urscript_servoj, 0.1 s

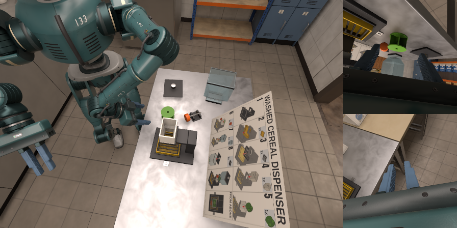R joints 114 44 -109 120 -124 67 -98, 530 -139 258, 74 7 -67, 9 -100 0, 20. L joints 102 10 -124 107 95 -102 2, 361 167 93, -2 72 -70, -100 -1 2, 80. Torso joints 379. Base. Camera 746 146 708, -48 19 -86, 36 93 0
servoj([1.9886, 0.7628, -1.8983, 2.1027, -2.1717, 1.1645, -1.7050]) # right
rq_move(209) # right
servoj([1.7735, 0.1778, -2.1720, 1.8596, 1.6650, -1.7763, 0.0298]) # left
rq_move(70) # left
set_torso([0.379])
set_base([0.000, 0.000, 0.0000])

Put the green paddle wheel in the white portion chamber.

servoj([1.7711, 0.1769, -2.1725, 1.8585, 1.6634, -1.7760, 0.0308]) # left
rq_move(163) # left
